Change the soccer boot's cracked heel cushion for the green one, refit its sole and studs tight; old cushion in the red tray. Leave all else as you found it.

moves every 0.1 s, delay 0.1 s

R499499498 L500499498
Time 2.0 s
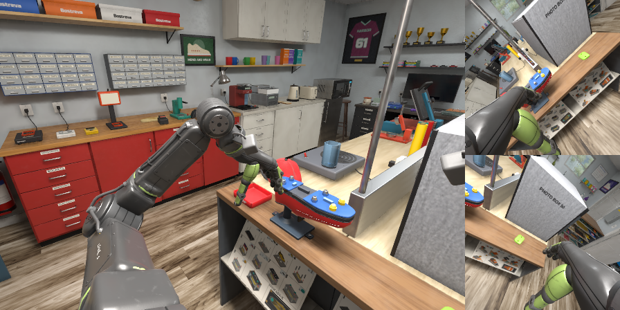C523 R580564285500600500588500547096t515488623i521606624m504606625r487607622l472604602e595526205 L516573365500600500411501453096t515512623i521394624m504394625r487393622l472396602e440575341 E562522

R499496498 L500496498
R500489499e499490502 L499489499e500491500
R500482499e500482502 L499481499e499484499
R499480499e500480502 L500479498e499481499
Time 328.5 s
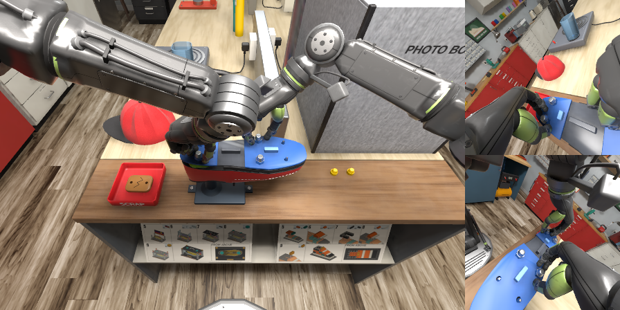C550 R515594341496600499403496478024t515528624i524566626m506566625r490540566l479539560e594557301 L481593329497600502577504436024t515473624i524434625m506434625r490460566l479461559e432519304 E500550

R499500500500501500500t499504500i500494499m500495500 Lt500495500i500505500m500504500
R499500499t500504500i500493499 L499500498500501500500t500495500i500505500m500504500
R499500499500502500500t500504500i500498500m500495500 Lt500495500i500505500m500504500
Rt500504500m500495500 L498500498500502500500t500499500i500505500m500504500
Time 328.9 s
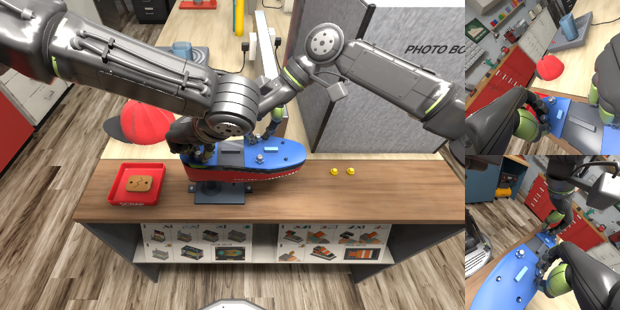C550 R515594341496600499402496479016t515531624i524562625m506562625r490540566l479539560e594557301 L481593329497600502576503436016t515469625i524439626m506438625r490460566l479461559e432519304 E500550

R500500499501503500500t500504500i499500500m500499500 L498500498500503500500i500502500m500505500
R500501499501504500500t500502499i499497499m500499499 L499500499500503500500t500493498i499503499m500501499r500499499
R500501498500506500500t501508498i499494499m500496498r500500499l500501499 L499500498500506500500t500486496i499506498m500503498r500500497l500499498
R499501498500510500500t501514495i499491497m500492496r500500497l500500497 L499500498500511500500t501480494i498509497m500506497l501500497
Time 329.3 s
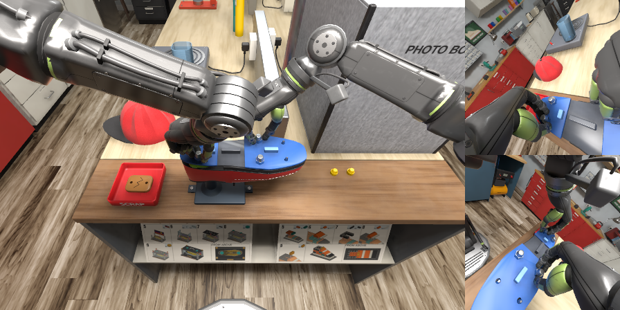C550 R515594341496600499402496483015t515532625i524562626m506561626r490540566l479539560e596557300 L481593329498600502574503433014t516469625i524440626m506440626r490460566l479461559e431519304 E500550

R500500499500523500500t503517494i498490497m499490496l501500497 L498500499500523500500m500507497r500500497l501500497
R500500499500536500500r500500497l501500497e521488486 L497500499500536500500i498510496r500500497l501500497e469497490
R500500498500542500500i498490497r500500497l501501497 L497500499500543500500r500500497
R499500498500542500500t503515495 L497500499500543499500t499482494r500500497l500500498
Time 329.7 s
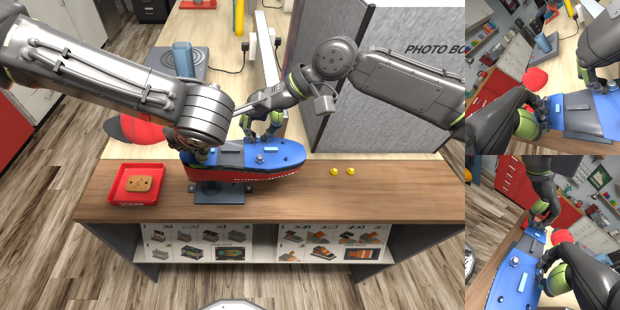C550 R515594341496600500403496523011t515534624i524561626m506560625r490540562l479539556e601555296 L481593329498600503541503409012t517467625i524440626m506440625r490460562l479461556e423518301 E500550

R499499499500540500500i498489496r500500497l500500498e506483495 L497500499500541499500r500500497l500500498e457506482
R499499498501540500500t502515495l500500498 L497500499500540499500
R499500498501541500500r500501497l500500498 L498499499500542499500r500499498l500499498
R499500498500542500500 L498500499500544499500e464509478
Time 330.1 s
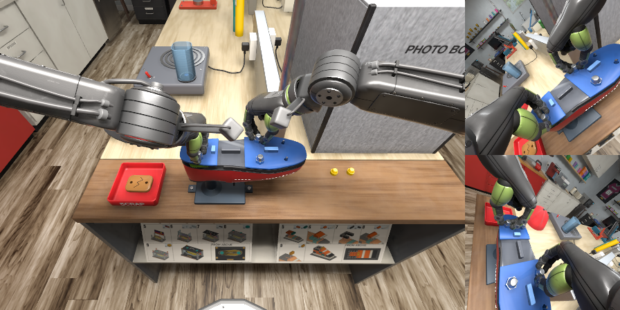C550 R515594341497600502427497569011t515534624i524561626m505559625r490540559l479540554e605548294 L481593329500600503489503401011t516466624i524440626m506441624r490460559l479461553e405520294 E500550

R499499499500540500500l500501498 L498500499500541499500e476500480
R499499499500535500500r499501499 L498500499500535499500t499484494i498511496r500499499l500499499
R499499499500531500500e475496515 L499500499500531499500
R499499499500529500500 L499499500501530499500
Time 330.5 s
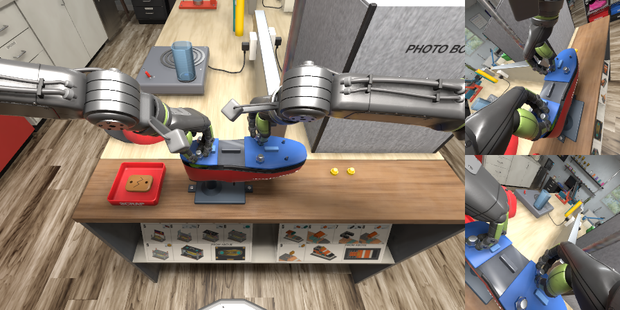C550 R515594340499600503482496598011t514534624i524560625m505559625r490541557l479541551e597546299 L480593329502600502431503428011t516465624i525439626m506440625r490459557l478459552e395521286 E500550

R499500499500529500500r500501499l500501500 L500499500501530499500t498485495i497512496m500508497r499499499l500499499e489523501
R499500499500530500500 L500499500500531499500e490539506
R499500499500530500500e470497512 L500499500500531499500e494544509
R499500499500530500500e470489510 L500499500500531499500e501542512
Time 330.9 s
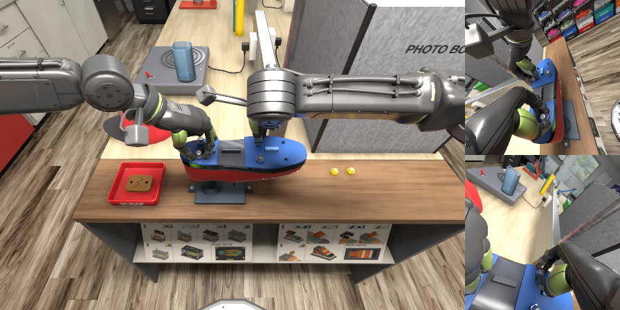C550 R515594341501600503526496596011t513534624i524560625m505559625r490542556l478542551e586545305 L480593329503600501406503465011t516466624i524440626m506440625r490458556l478458551e391530286 E500550

R500500499500521500500 L500499500500523499500
R500500499500509500500e489495503
R500500498500502500500 L501499499501502500500e500506501
Rt505516495i498491497r500501499 Le501504501
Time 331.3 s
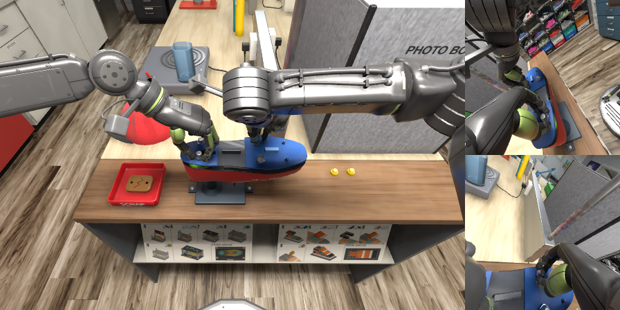C550 R515595340502600503549496587011t513534624i524560625m505559625r490542556l478542551e578543308 L480594329504600500401504490011t516466624i524440626m506440625r490458556l478458551e391542290 E500550

L500499499
hold
Rt504514496m500493497 Lt499486495i498510497m500506497r500499500
Rt502506499i499496499m500497499e499496500 Lt499494498i499504499m500503499
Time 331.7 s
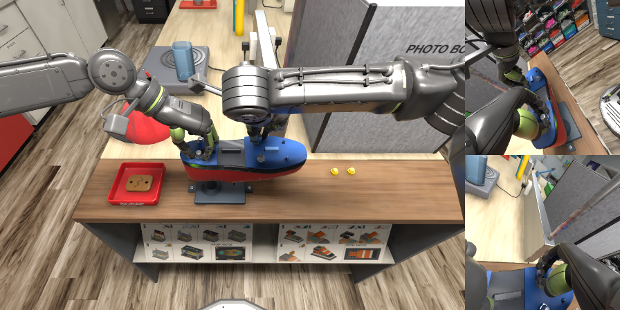C550 R515594340502600503549496587011t514534624i524560625m505559625r490543556l478542551e578542308 L480593329504600500401504491011t516466624i524440626m506440625r490458556l478458551e391542290 E500550

R500500499500499500500t500499500i500501500m500501500 L500499499500499500500t500501500i500499500m500499500r500501500
R500499499500494500500t500497500i500503500m500503500e504487497 L500498499500494500500t500503500i500498500m500497500r500501500
R500498499500489500500t500495500i500504500m500504500 L500497499500489500500t500504500i500496500m500495500
R501497499500481500500i500504500m500504500 L500497499500480500500t500506500i499495499m500494500r500501502l500501501e496485493
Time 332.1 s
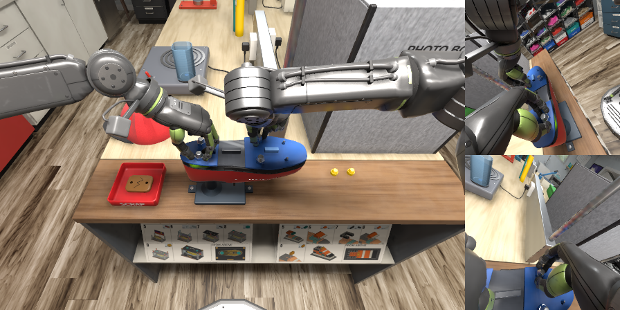C550 R515594340501600503544496590016t514531624i524563626m505562625r490543556l478542551e578539307 L480593329504600500401504485016t516468624i524437626m506438625r490459556l478458551e391542289 E500550

R501496499500472500500t500498500 L500497498500472501500t500504500m500496500r500501506l501502505
R502496499501468500500m500502500r500499501l500500501 L501497498500467501500i500498499m500499500r500501505l500501504
R502497498501466500500t501499500r500498504l501498503 L502497497500466501500l501502504
R502498499500465500500m501501500l501498505 L502498498500465500500i500501500r500500502l501502503e503497503
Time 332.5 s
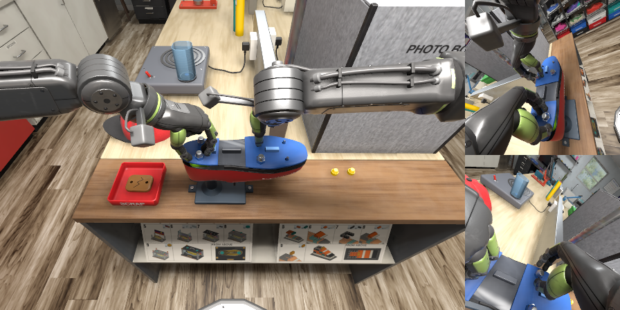C550 R515593340501600504504496600022t514529624i524566626m505566625r490543556l478542552e588538303 L480592329503600502416503446024t516473624i524433625m506433625r490460561l478460555e389534286 E500550

R502499500500464501500r500499506l500499504 L501499499500463500500r500500502l501501503
R501499500500464501500l500500502 L501499500500461500500r500500502
R501500500500463500500r500500502l500500502 L501499500501461501500r500500502l500500502
R502500499500462500500r500500502 L501500499500460501500r500500502
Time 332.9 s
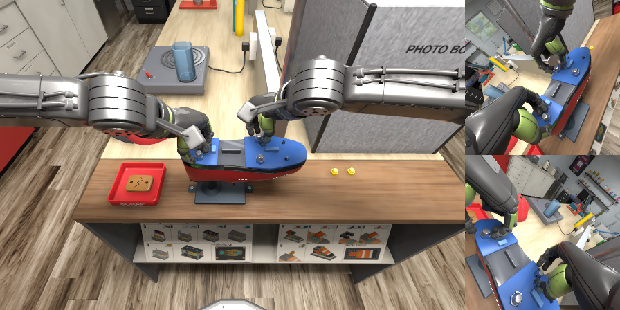C550 R515593340498600503452496588023t514528624i524566626m506566626r490541563l478540556e601541297 L480592329502600503457504410024t516473624i524434625m506434625r490460564l479461558e393532289 E500550

R502500500500461500500r500500502l500500502 L501500499500460501500r500500502l500500501e535490523
R501500500500462500500 L502500499500461501500
R500500500500462500500r500500502l500500502 L501501499500461501500
R499501500500461500500l501500501e491524509 L501501499500460501500
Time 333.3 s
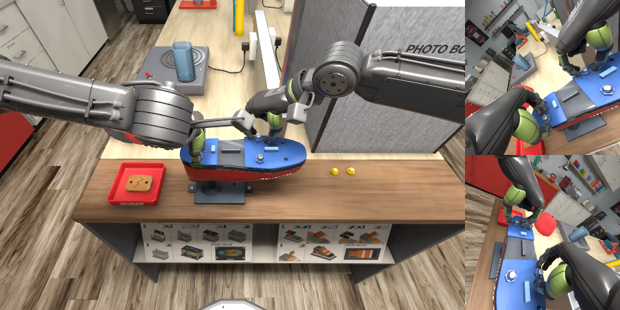C550 R515593341497600501413497548023t514528624i524566626m506566626r490541565l478540558e605544293 L481592329500600504514504401024t516473624i524434625m506434625r490460566l479461559e407529298 E500550

R499501500500457500500r500499501e482538514 L501501499500456501500e546491516
R500501499500453500500l501499501 L501501499500452501500e552474508
R500501498500463501500 L500500500500463501500e540474501
R499500498501482501500 L499499499500482500500
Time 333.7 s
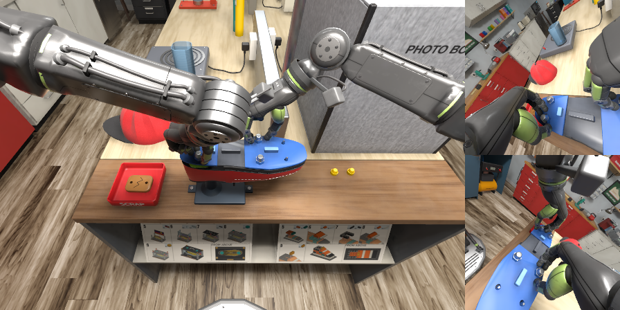C550 R515594341496600499401496487023t515528624i524566626m506566626r490540566l479539560e598556298 L481593329497600503571504430024t515473624i524434625m506434625r490460566l479461559e426524304 E500550

R499500499501495499500t500499501
Rt500498501 L498500499500499500500
L499500500
hold
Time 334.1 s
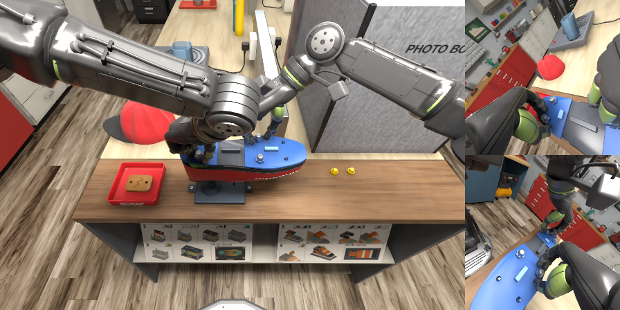C550 R515594341496600499403496478024t516528624i524566626m506566626r490540566l479539560e595556301 L481593329497600502577504437024t515473624i524434625m506434625r490460566l479461559e431521305 E500550

Rt499502500i500496500m500497500 Lt500498500i500501500m500502500
Rt499505500i500494500m500495500 L500499499500501500500t500495500i500504500m500505500
R499500499500501500500i500493500m500494500
R499501499500502500500t499505500m500494500 L499500499500502500500t500496500i500504500m500505500
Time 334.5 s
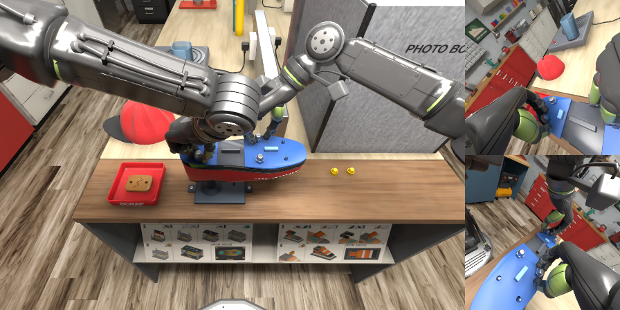C550 R515594341497600499402496478018t515530625i524563626m506563626r490540566l479539560e594556301 L481593329497600502577504436018t515470624i524436625m506437625r490460566l479461559e431521304 E500550

R499501498500502500500t500505500i500499499m500494500 Lt500496500i500504500m500505500
R500501498501503500500t500505499i499495499m500498499l500500499 L499499499500502500500t500501500i500504500m500505500
R500501499500504500500t502511496i499492498m500496497r500501498l500500498 L499500499500503500500t500498499i500501500m500501499
R500501499500506500500t502517494i498490497m499493496r500500497l501500497 L500500499500506500500t500491497i499502499m500503498r500500499l500499499
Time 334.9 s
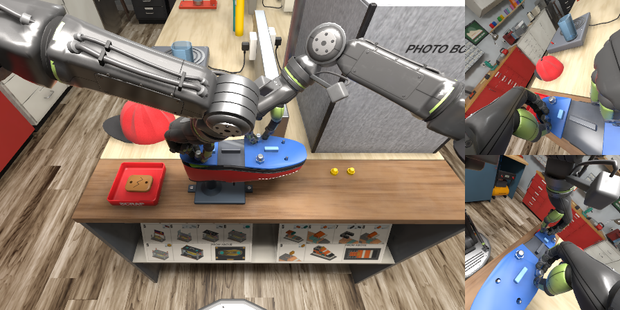C550 R515594341496600499402496482014t514532625i524560626m507561626r490540566l479539560e595556300 L481593329497600502575504434014t515470625i524439626m506441626r490460566l479461559e431521304 E500550

R500501499500510500500t503518494m499492496r500500497 L500500499500510500500t501484495i499505498m500505497r500500497l501500497
R500500498500521500500t503518494i498490496m499491496r500500497l501500497 L499499499500521499500t501483495i499507498m499507497l501499497e484497495
R500500498501534499500r500500497 L498499499500534499500i499507498r500500497
R500500498501541500500r500500497l500500497 L498499499501541499500m500508497r500500497l501500498
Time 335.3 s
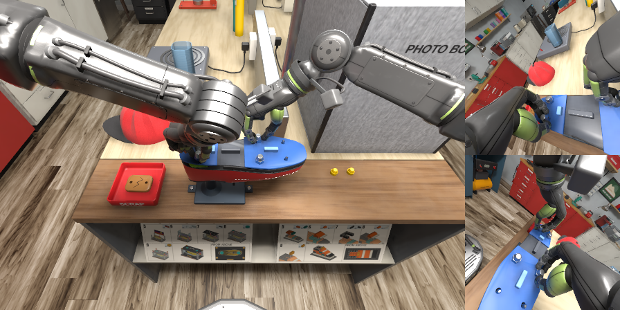C550 R515594341496600500400496505012t514533624i524560626m506560625r490540562l480539556e598556298 L481593329498600502557503418011t516467624i524440625m506441625r490460563l479461556e426520303 E500550

R500500498500541501500e515485489 L498499499500542499500m500507497l500500498e459502484
R500500498500540500500i497489497r500500497l500500498 L498499499500541499500t499485495r500500497l500500498
R500500498500539500500e501484499 L499499499500540499500
R499500498500541500500 L499499499500541499500r500499497l500499498
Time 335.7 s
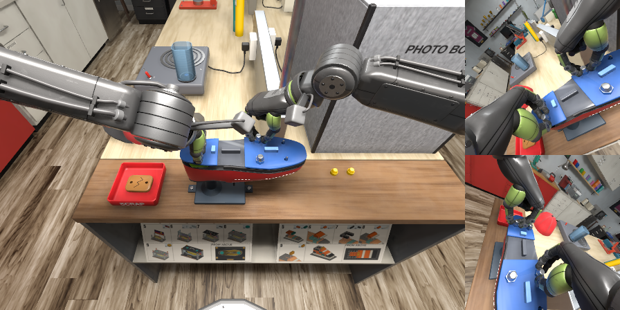C550 R515594341497600502421497561011t514534624i524560626m506560625r491540559l479539553e605550294 L481593329500600503498503400011t517466624i524440625m506441625r490460560l479460554e410521297 E500550

R499500498500542500500t504517495i498488496r499501498l500501499 L499500499500543499500e464510478
R499500498501541500500 L499500499500542499500e473502479
R499500498501536500500 L499499499500536499500t498485495i499507497r500499498l500499498
R499500498500531500500t505517494r500502499l500501499 L499499499500531499500
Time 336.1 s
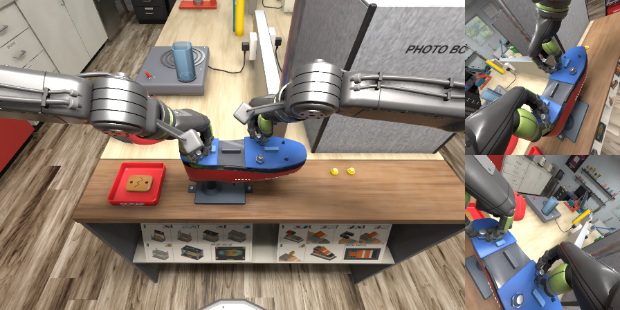C550 R515594341498600503469496595011t514533624i525559626m506559625r490541557l479540552e600546297 L481593329502600503441503419011t517466624i524439625m506441625r490459558l479459552e395524288 E500550

R499500498500529500500e476495514 L499499499500529499500
R499500498500529499500 L500499500500529499500t499486495r499498499
R499500498500530499500 L500499500500530499500e494528505
R499500498500530499500 L500499500500531499500e495541509
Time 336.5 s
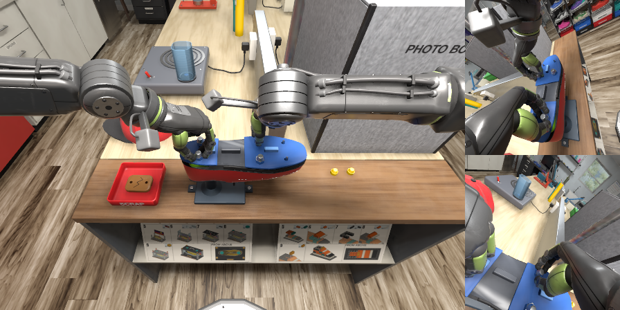C550 R515594340500600504513496599011t515533624i525559626m506559625r490542556l478541551e590544303 L480593329503600502412503452010t516466624i524440625m506441625r490457556l478459551e392526286 E500550

R499500498500530500500e470494511 L500499500500532499500e501543512
R499500498500524500500e476489507 L501498500500525499500e504532511
L501498499500512500500
R500500498
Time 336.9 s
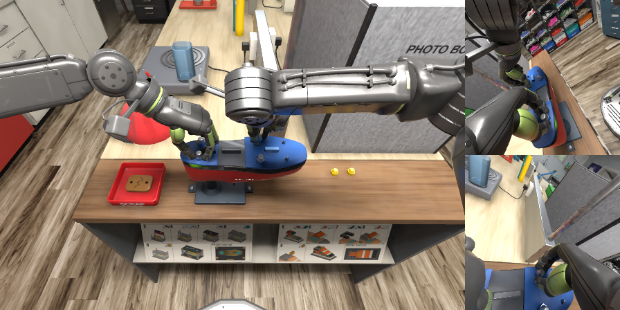C550 R515594340502600504549496587011t515534624i525559626m506559625r490542556l478541551e579542307 L481593329504600500401504489010t516466624i524440625m506441625r490457556l478458551e391542289 E500550

R500500498499500500500
hold
hold
Lt498486496
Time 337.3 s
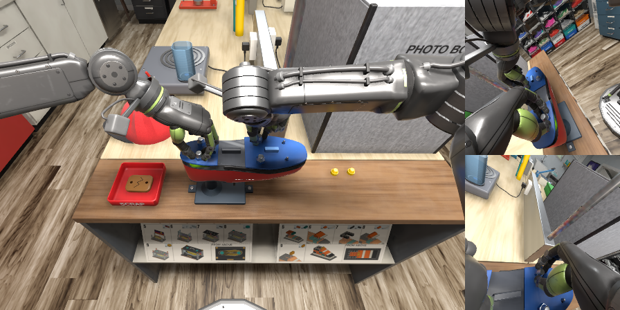C550 R515594340502600503549496587011t515534624i525559626m506559625r490542556l478541551e578541308 L480593329504600500401504490010t516466624i524440625m506441625r490457556l478458551e391543290 E500550

hold
hold
L501498499
Rt503516495i497488495m500492497r500501499l500501500
hold
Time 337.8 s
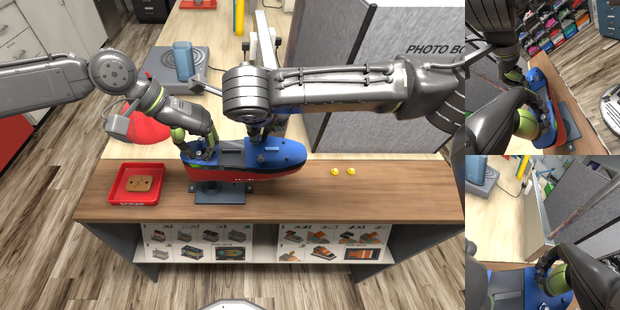C550 R515594340502600503549496587011t515534624i525559626m506559625r490543556l478541551e578541308 L481593329504600500401504490011t516466624i524440625m506441625r490457556l478458551e391542290 E500550

hold
R500500499500499500500t501508498i498494498m500496498e498497500 Lt499493498i499504499m500504498
R500500499500498500500t500499500i500500501m500500499r500499500l500499500e501493499 L501498499500498500500t500499500i500500501m500501500
R500499498500493500500t500498500i500502500m500502500e504494498 L501497499500493500500t500502500i500498500m500498500
R500498498500486500500t500496500i500504500m500504500 L500496499500487500500t500504500i500496500m500496500
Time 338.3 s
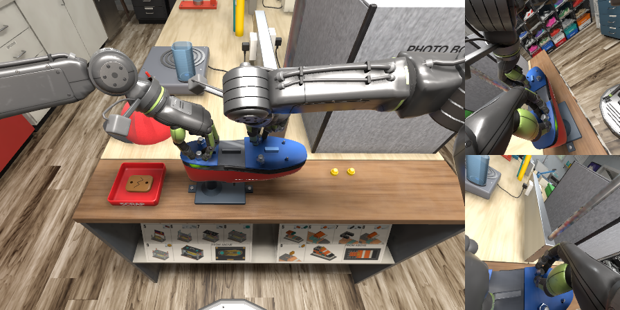C550 R515594340502600503547496588013t515533624i525561627m506561625r490543556l478541551e578540308 L481593329504600500401504488013t516468625i524439625m506440625r490457556l478458551e391542290 E500550

R501497499500478500500t500494500i500507499m500506500r500499502l501500501 L500496499501478500500i500495499m500495499e495484492
R501496499500471500500t500496500i499506499m500505500r500499503l501499505 L500498497500470501500t500503500e497479492
R502496499501467500500i499503499m501503500r500499507l500500504 L501497497500467501500t500502500i500499500m500497500r500501502l500501501
R502497499501466501500i499500500r500499506l500499503 L501498497500465501500i500500501r500502506l500502505e503491500
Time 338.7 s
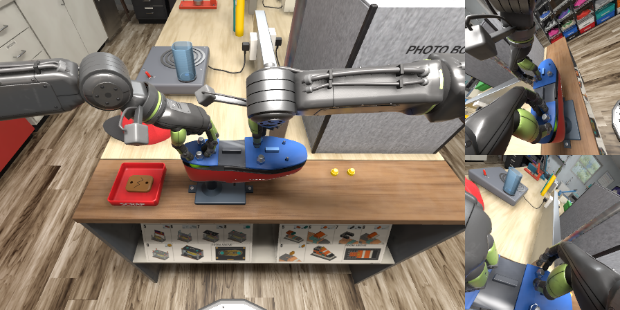C550 R515594340501600503513497599024t515528624i524567625m506567625r490541558l478540554e586539304 L480592329503600502411503454021t516471625i524434624m506435625r490457556l478458551e390536286 E500550

R502499499500465501500m500499500l500500502e530502483 L502499498500464500500i500500501r500501504l500501504
R502499500500464500500i500499500m500499500r500500502 L501499500500462500500r500501506l501501506e512499511
R501499500500464500500r500500502l501500502 L501498500500462500500r500501505
R501500500500463500500 L501500499500461500500t499501500i499499500l501501504
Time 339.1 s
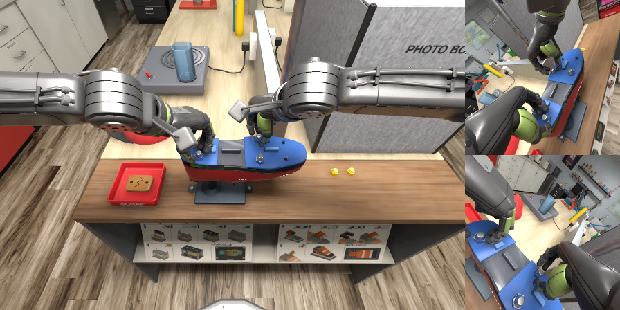C550 R515593340499600504461496592024t515528624i524567625m506566625r490540564l478540557e599540298 L480592329502600503448503414023t516472624i524434626m506434625r490459562l478461557e392533288 E500550

R501500500500461500500r500500502l500500502 L501500499500460501500m501499500
R502500500500461501500 L501500500500460501500r500500501e538490523
R501500500500462501500 L501500500500460501500
R500500500500463500500e496520505 L501500499500461501500
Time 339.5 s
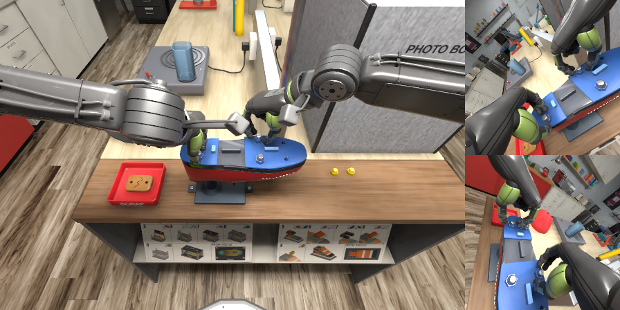C550 R515593341497600502417496556024t515528624i524566625m506566625r490540566l478540559e605543293 L481592329500600504504504400024t515473624i523433626m507433625r490460565l479461559e404530297 E500550

R499500500501460500500l501499501e487535511 L501501499500460501500
R499501499501455500500e477543516 L500502499500455501500e547486513
R499502499500454500500 L500502499500453501500e550474506
R499500498500469500500e476514514 L500499499500468501500e534476500
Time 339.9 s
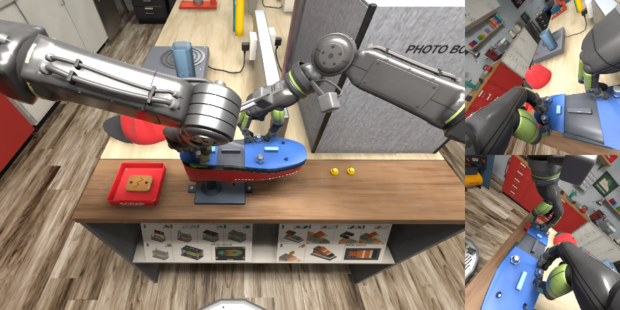C550 R515594341496600499400496498024t516528624i524566625m506566625r490540566l479539560e600556297 L481593329498600503563504422024t514473624i523433626m507433625r490460566l479461559e422527304 E500550

R500500499501487499500 L500499499500487500500t501500500
R499500499501497499500t499499501
R499500499t498498501
L499499499
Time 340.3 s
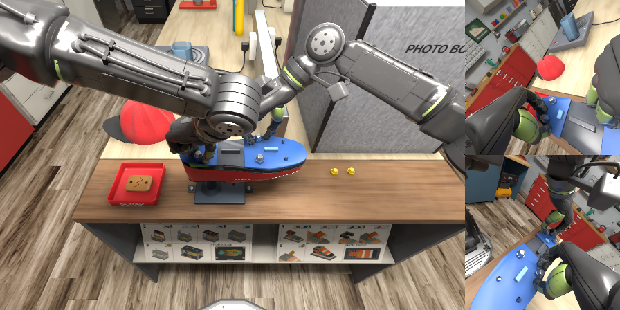C550 R515594341496600499403496478023t516528624i524566625m506566625r490540566l479539560e594559301 L481593329497600503577504437024t515473624i523433626m507433625r490460566l479461559e431521304 E500550

L499499499500500500500
Rt499505500i500495500m500495500 Lt500495500i500505500m500504500
L499499499500501500500
R499501500500501500500t499506500i500495500m500495500 Lt500495500i500506500m500504500
R499501500500502500500t500506500i500495500m500495500 L498499499500501500500t500495500i500506500m500504500
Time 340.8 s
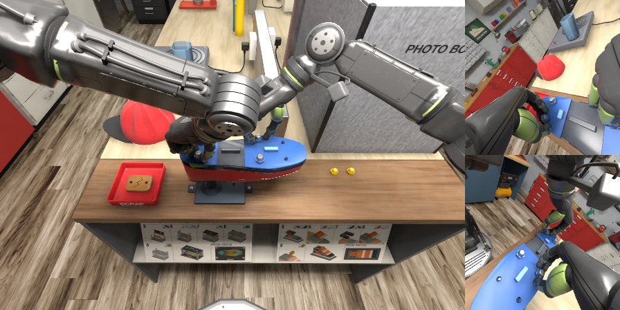C550 R515594341496600499402496478018t515530625i524563625m506563625r490540566l479539560e594559301 L481593329497600502577504436018t515470624i523437626m507436625r490460566l479461559e431521304 E500550

R499501499500503500500t500502500i500499500m500499500 L498500499500502500500t499500500i500502500m500504501
R499501499500503500500t501508497i499497499m500497498r500500499l500500499 L499500499500503500500i500500499m500505500
R500501499500504500500t501514495i498494498m500494497r500500497l500500497 L499500499500504500500t500495499i500504499m500501500
R499501499501507500500t502519493i498492497m499492496l501500497 L499499499500507499500t501488497i499507498m499502498r500500499l500499499
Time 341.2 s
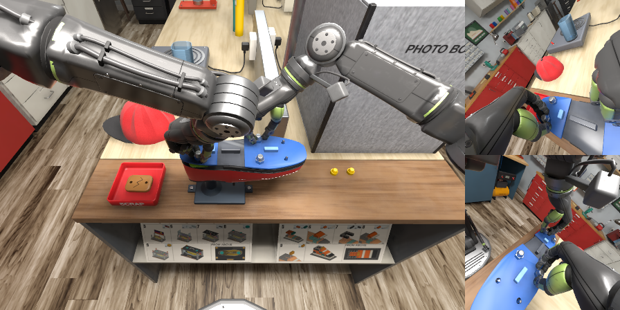C550 R515594341496600499402496481015t515532625i524561626m506561626r490540566l479539560e594559300 L481593329497600502575504434014t515469625i524439626m507440626r490460566l479461559e430521304 E500550

R499500499501513500500t502517494r500500497 L499499498500512499500t501484495i499509498m499504497r500500497l501500497
R499500499500526499500i499491497m499492497r500500497l501501497 L499500499500525500500
R499500499500538499500 L498500499500538500500t501487496r500500497l501499497
R499500498501543500500r500500497l500500498 L497499499500544499500t501486496m500505498r500500497l501499497e458500485
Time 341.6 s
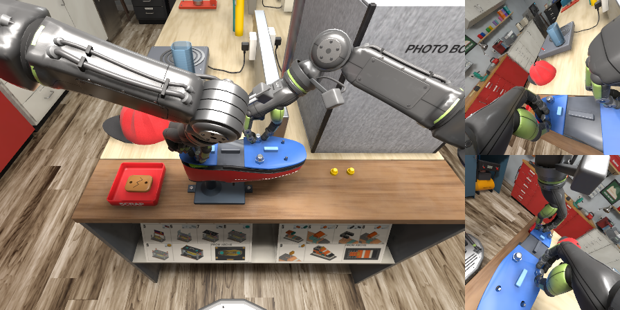C550 R515594341497600500400497503012t515534624i524561625m506560625r491540562l479539556e598559298 L481593329498600503559504419011t515467624i524441626m506440625r490460563l479461557e425520303 E500550

R499500498501542501500r499500497l500500498 L497499499500544499500t501485495i498509497
R499500499500541501500 L498500499500543499500t501483495i498510497m500506498r500500497l500500498
R499500499500543500500r500501497l500501498 L498500499500543499500t501482494i497511496l500500498e456510478
R499500499500545500500e486501510 L498500499500545499500r500499497l500500498
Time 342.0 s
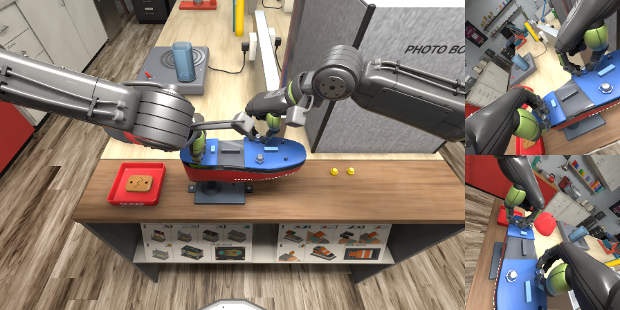C550 R515594341497600502421496561011t514534624i524561625m506560625r490540559l479540553e605555294 L480593329500600504498504400010t516466624i525441626m506441624r490460560l479460554e407523296 E500550

R499500499500545500500 L498500499500545499500t501483494l500499498e468505477
R499500499500539500500t503516495i498491497r499501499l500501499 L498500500499540499500
R499500499500533499500 L499500500499534499500
R499500499500531499500 L499500500500531499500t500484495m500507497r500499499l500499499
